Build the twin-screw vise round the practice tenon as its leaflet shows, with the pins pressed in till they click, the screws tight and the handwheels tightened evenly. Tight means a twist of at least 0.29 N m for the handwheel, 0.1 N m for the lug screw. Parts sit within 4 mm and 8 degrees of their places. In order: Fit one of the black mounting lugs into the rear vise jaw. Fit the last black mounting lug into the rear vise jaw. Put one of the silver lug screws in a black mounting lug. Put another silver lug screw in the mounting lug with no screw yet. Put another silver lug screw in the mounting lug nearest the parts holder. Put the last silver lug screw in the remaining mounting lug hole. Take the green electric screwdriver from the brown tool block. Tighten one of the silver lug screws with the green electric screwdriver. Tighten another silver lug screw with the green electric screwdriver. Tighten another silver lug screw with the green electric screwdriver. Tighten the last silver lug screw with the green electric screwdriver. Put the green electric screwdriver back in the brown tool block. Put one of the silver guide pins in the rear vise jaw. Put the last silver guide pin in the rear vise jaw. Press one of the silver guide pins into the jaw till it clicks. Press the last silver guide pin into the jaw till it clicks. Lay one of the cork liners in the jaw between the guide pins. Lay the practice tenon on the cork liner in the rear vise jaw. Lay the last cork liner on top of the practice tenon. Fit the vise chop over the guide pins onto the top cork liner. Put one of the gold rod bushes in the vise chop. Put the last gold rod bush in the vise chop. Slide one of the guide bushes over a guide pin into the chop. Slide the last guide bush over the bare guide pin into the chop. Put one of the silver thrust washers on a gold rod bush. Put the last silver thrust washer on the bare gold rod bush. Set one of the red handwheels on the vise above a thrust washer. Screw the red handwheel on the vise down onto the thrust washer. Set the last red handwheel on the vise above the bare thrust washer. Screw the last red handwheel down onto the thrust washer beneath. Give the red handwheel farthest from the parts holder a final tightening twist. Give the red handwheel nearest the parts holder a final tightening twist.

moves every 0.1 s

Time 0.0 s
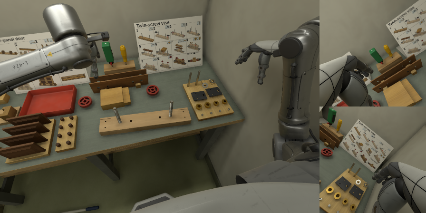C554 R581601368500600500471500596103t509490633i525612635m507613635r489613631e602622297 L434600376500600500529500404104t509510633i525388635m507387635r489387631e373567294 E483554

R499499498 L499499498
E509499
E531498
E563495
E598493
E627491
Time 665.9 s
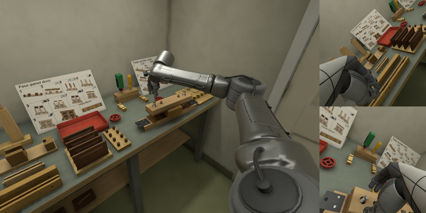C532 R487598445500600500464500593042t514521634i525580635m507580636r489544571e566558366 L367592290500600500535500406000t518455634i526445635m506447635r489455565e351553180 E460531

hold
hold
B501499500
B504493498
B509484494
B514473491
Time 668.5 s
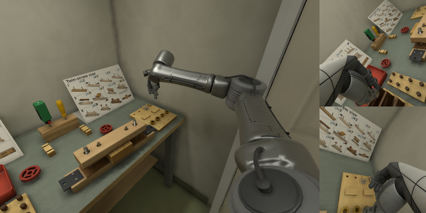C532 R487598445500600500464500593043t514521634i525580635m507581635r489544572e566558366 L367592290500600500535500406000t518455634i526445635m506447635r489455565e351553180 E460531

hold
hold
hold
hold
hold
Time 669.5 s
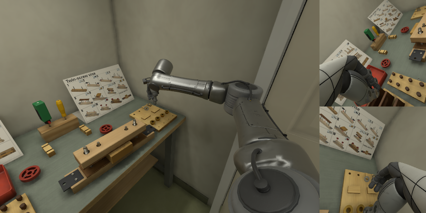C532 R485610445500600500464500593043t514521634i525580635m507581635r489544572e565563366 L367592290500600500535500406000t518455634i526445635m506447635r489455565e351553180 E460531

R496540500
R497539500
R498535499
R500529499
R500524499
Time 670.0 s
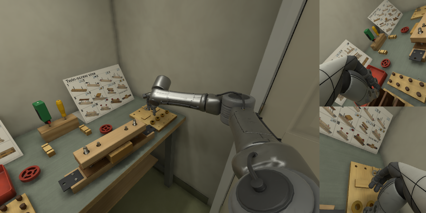C532 R484628446501600500463501593043t514521634i525580635m507581635r489544572e563572365 L367592290500600500535500406000t518455634i526445635m506447635r489455565e351553180 E460531

R500518499
R500514499e496505500
R500507499e497502500
hold
hold
hold
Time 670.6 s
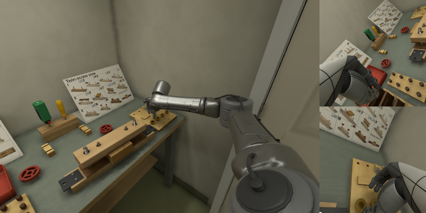C532 R484633446500600500463500593043t514521634i525580635m507581635r489544572e562575365 L367592290500600500535500406000t518455634i526445635m506447635r489455565e351553180 E460531

R501504497500499500500
R501511496500498500500
R502516496
R502517497501498501500
R501517497
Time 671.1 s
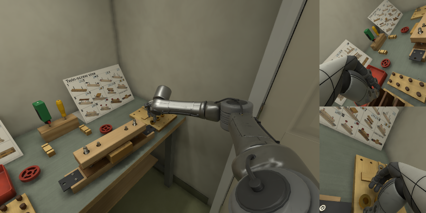C532 R485640445500600500460500592043t514521634i525580635m507581635r489544572e563578364 L367592290500600500535500406000t518455634i526445635m506447635r489455565e351553180 E460531

R500515497500500500500
R500513498
R501511499
R501506499
hold
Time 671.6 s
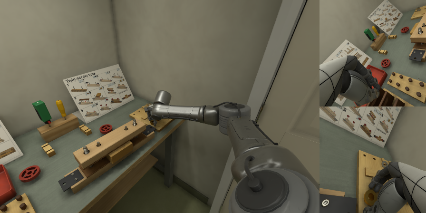C532 R485645444500600500461500592043t514521634i525580635m507581635r489544572e562581363 L367592290500600500535500406000t518455634i526445635m506447635r489455565e351553180 E460531

hold
Rt500503500i500499500m500498500
Rt501506500i500496500m500495500
Rm500495500
Rt501505500i500496500m500495500
Rt501504500i500496500m500495500
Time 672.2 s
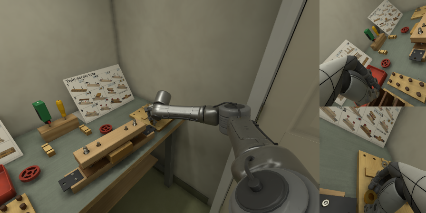C532 R485645444500600500461500592031t515527634i525576635m507575636r489544572e562581363 L367592290500600500535500406000t518455634i526445635m506447635r489455565e351553180 E460531

Rt501504500i500496500m500495500
Rt500500499i500496500m500498500
Rt500501499i501500500
Rt501506499i500499500m500497499r500500499
Rt501511498i500498499m500495498r500500497
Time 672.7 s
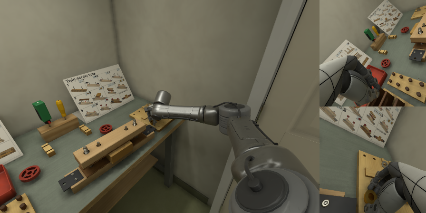C532 R485645444500600500461500592028t515529634i526574635m507573636r489544571e562581363 L367592290500600500535500406000t518455634i526445635m506447635r489455565e351553180 E460531

Rt501513498i499495499m500494498
Rt501512498r500500497
Rt501511498m500494498r500500497
Rt501511497i499495499r500500497
Rt501511497r500500497
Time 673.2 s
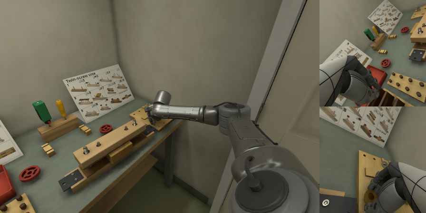C532 R485645444500600500461500592027t515530634i525573635m507572636r489544566e562581363 L367592290500600500535500406000t518455634i526445635m506447635r489455565e351553180 E460531

R500497499t501511497r500501497
R500491499t501511497r500501497
R500484499t501511498r500501497
R501475499t500511498r500501497
R501468499t500511498
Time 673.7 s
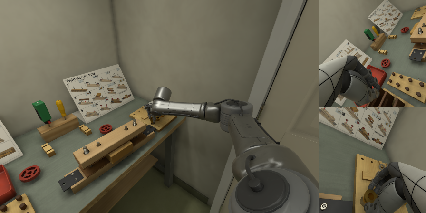C532 R485638444500600500461500592027t515530634i525573635m507572636r489545561e563579364 L367592290500600500535500406000t518455634i526445635m506447635r489455565e351553180 E460531

R500459499t500511497r500501499
R500452498t500511497r500501499e502475504
R497446494500498500500t500511497e502472504
R494445488500497500500t500511497e502474503
R487449480500494500500t500511497e500476503
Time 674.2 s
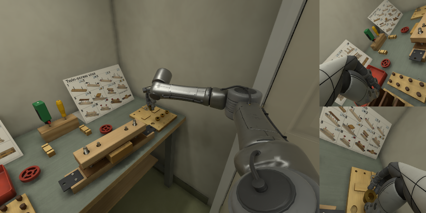C532 R483614442500600501458499591027t515530634i525573635m507572636r489546560e566567365 L367592290500600500535500406000t518455634i526445635m506447635r489455565e351553180 E460531

R481455473499491500500t500511497e500481501
R476460467499489500500t500511498e497484502
R474466462500488500500t500511498
R471477458500487500500t500511498
R468487455499485500500t500511497i500495499
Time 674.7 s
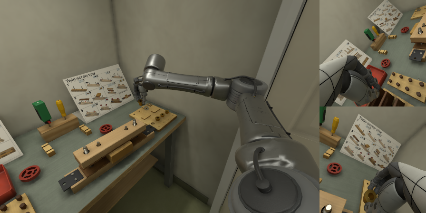C532 R470598424500600501441499580027t515530635i525573635m507572636r489546560e567558365 L367592290500600500535500406000t518455634i526445635m506447635r489455565e351553180 E460531

R467495454499485500500t500511497
R467498454499485500500t500511497
R467500453499485500500t500511497
R466500453499484500500t500511497
R467499453500484500500t500511497e481503505
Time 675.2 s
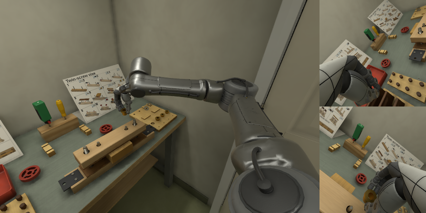C532 R453597401500600501421500562026t515530634i526573635m507572636r489546560e561560367 L367592290500600500535500406000t518455634i526445635m506447635r489455565e351553180 E460531

R467499453500485500500t500511497
R468499453499485500500t500511498
R467500453499485500500t500511498
R467498454500485501500t500511498
R468499455500485501500t500511497
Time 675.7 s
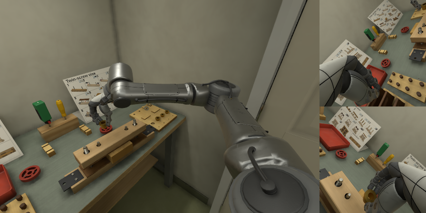C532 R436597377500600501408500539027t515530635i526573635m507572636r489546560e549563370 L367592290500600500535500406000t518455634i526445635m506447635r489455565e351553180 E460531

R471499458499486500500t500511497
R474499462499488500500t500511497
R479502469500490500500t500511497
R484505475500492501500t500511497
R491509485499495501500t500511497
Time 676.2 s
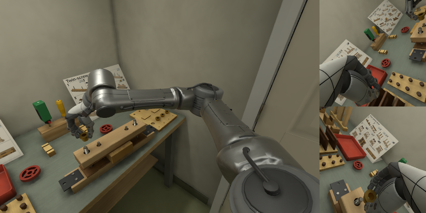C532 R425599361500600501402500521026t515530634i526573635m507572636r489546560e536566370 L367592290500600500535500406000t518455634i526445635m506447635r489455565e352553180 E460531

R497511493t500511497
R501508499t500511497
Rt500511498
R501499499t500511498
Rt500511498
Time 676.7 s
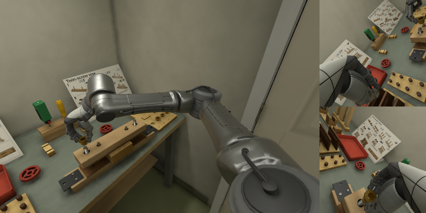C532 R424602360500600500402500520027t515530635i526573635m507572636r489546560e536568370 L367592290500600500535500406000t518455634i526445635m506447635r489455565e352553180 E460531

Rt500511497
Rt500511497
R501499500t500511497
R502500501t500511497
Rt499511497
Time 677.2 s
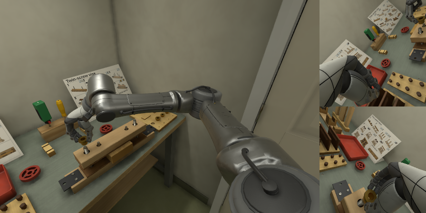C532 R425602361500600500402500520026t515530634i526573635m507572636r489546560e536569370 L367592290500600500535500406000t518455634i526445635m506447635r489455565e352553180 E460531

R501499500t499511497
Rt499511497
Rt499511497
R500502501t499511497
R497507503500502502500t499511498
R496512504t499511498e499507499
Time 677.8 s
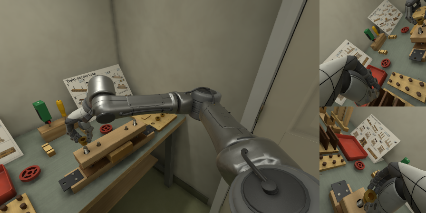C532 R423604362498600500402498522027t515530634i526573635m507572636r489546560e536570370 L367592290500600500535500406000t518455634i526445635m506447635r489455565e352553180 E460531

R498513503500502502500t499511498
R499509502t499511497
Rt499511497
Rt499511497
Rt499511497
Rt499511497
R501500499t499511497
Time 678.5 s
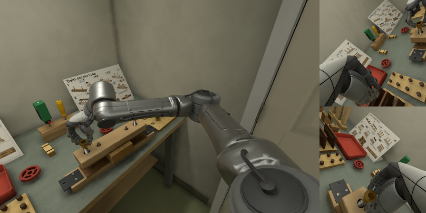C532 R423608362497600500403497523026t515530634i526573635m507572636r489546560e536572369 L367592290500600500535500406000t518455634i526445635m506447635r489455565e352553180 E460531

R501502500t499511497
R501505500t499511497
R501505500t499511497
R501505499t499511497
R501505499t499511497
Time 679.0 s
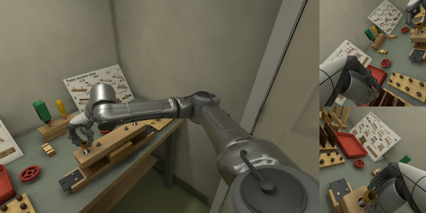C532 R422610363497600500403497523026t515530634i526573635m507572636r489546560e536573369 L367592290500600500535500406000t518455634i526445635m506447635r489455565e352553180 E460531

R501505499t499511498
R501505500t499511498
R501504500t499511497
R501505499t499511497
R501505499t499511497
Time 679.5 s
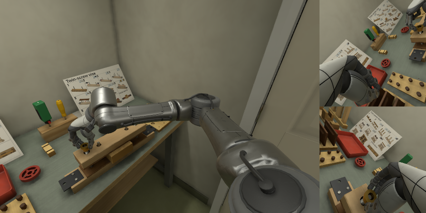C532 R422613363497600500403497523026t515530634i526573635m507572636r489546560e536575369 L367592290500600500535500406000t518455634i526445635m506447635r489455565e352553180 E460531

R501505499t499511497
R501505499t499511497
R501505499t499511497
R501505500t499511497
R501505500t499510497
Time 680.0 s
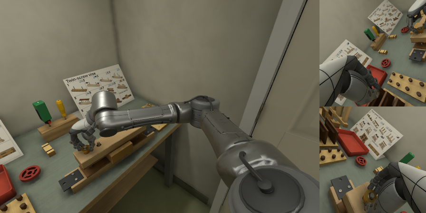C532 R422616363497600500403497523026t515530634i526573635m507572636r489546560e536577368 L367592290500600500535500406000t518455634i526445635m506447635r489455565e352553180 E460531

R501505499t499510497
R501504499t499510498
R501502500t499511498
Rt499511498
Rt499511497
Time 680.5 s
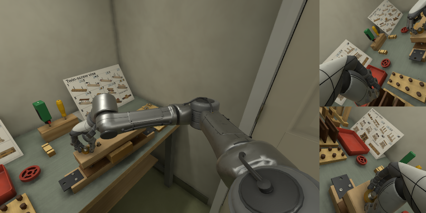C532 R422618363497600500403497523027t515530634i526573635m507572636r489546560e536578368 L367592290500600500535500406000t518455634i526445635m506447635r489455565e352553180 E460531

Rt499511497
R501500499t499508498i500496499m500496499
Rt500503500i500499500m500498500
Rt500499500i500501500m500501500
hold
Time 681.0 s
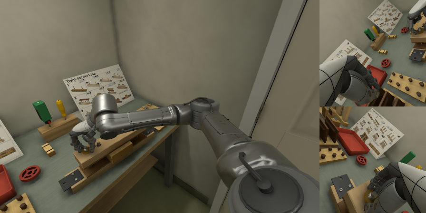C532 R422618363497600500403497523028t515529634i526574636m507573636r489546560e536579368 L367592290500600500535500406000t518455634i526445635m506447635r489455565e352553180 E460531

Rt500499500i500501500
Rt500499500i500501500m500501500
Rt499497500i500503500m500503500
Rt499496500
Rt499496500i500501500
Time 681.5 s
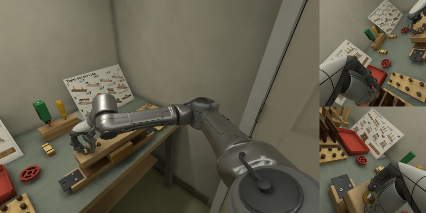C532 R422618362497600500403497523034t515526634i526577636m507576636r489546560e536579368 L367592290500600500535500406000t518455634i526445635m506447635r489455565e352553180 E460531

Rt499497500
hold
hold
R501490500
R501481500
R501471500r500499503
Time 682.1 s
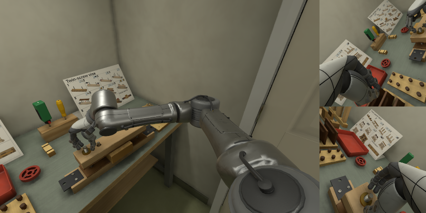C532 R422614363497600500403497523037t514523634i526577636m507577636r489546560e536577369 L367592290500600500535500406000t518455634i526445635m506447635r489455565e352553180 E460531

R502467500i500501500m500502500r500499506
R507466507500502500500t500497500i499504500m500504500r500499507
R513470516500505500500r500499506
R523482529500508500500r500499505
R531492540500511499500i500501500r500499504
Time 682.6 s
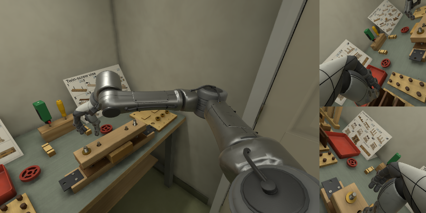C532 R427601369497600500404497529043t514521634i525580636m507581636r489544569e540568370 L367592290500600500535500406000t518455634i526445635m506447635r489455565e352553180 E460531

R536499546500513499500
R536499547500514500500e530492497
R536500547500514500500e526490497
R535499546500514499500e524493496
R535500546500514499500e520495496
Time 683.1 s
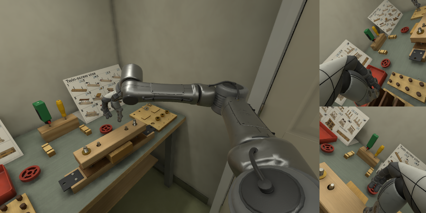C532 R446601395498600500415499553044t514521634i525581636m507581636r489544571e555564368 L367592290500600500535500406000t518455634i526445635m506447635r489455565e351553180 E460531

R535499546500514499500
R536499546501514499500
R536499545501513499500
R535500546501513500500
R535502546500514500500
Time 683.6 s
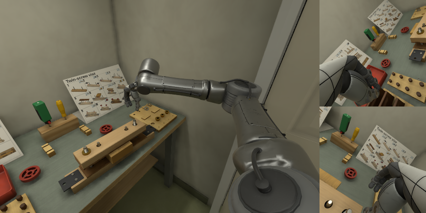C532 R464601419499600500430499571044t514521634i525581636m507581636r489544571e564561366 L367592290500600500535500406000t518455634i526445635m506447635r489455565e351553180 E460531

R534508545500514499500
R534514544501513499500
R532520542501513499500
R532524541501513499500e495510501
R530527539501512500500e493510502
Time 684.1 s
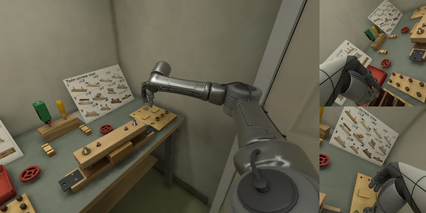C532 R481611442500600499448501586044t514521634i525581636m507581636r489544571e565564366 L367592290500600500535500406000t518455634i526445635m506447635r489455565e351553180 E460531

R529527538501511500500
R525529532501510500500
R519531525501508499500
R511532514501505499500
R504531505
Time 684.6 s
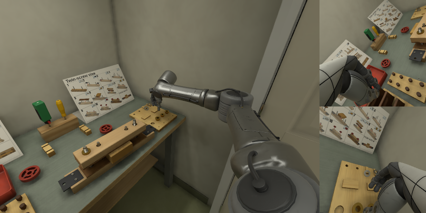C532 R491624455500600499460501592044t514521634i525581636m507581636r489544571e561570366 L367592290500600500535500406000t518455634i526445635m506447635r489455565e351553180 E460531

R501525500
R500518498
R500509498
hold
R499499499
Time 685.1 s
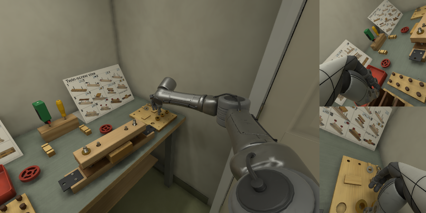C532 R491633456500600500460500592044t514521634i525581636m507581636r489544571e560575366 L367592290500600500535500406000t518455634i526445635m506447635r489455565e351553180 E460531

hold
R500500498
R502504497
R503510497
R504515497
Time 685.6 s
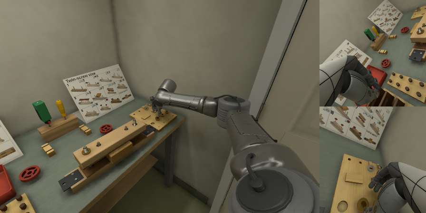C532 R491636455500600500460500592044t514521634i525581636m507581636r489544571e560576365 L367592290500600500535500406000t518455634i526445635m506447635r489455565e351553180 E460531

R504517497
R503516497
R502515497
R501513498
R500510499
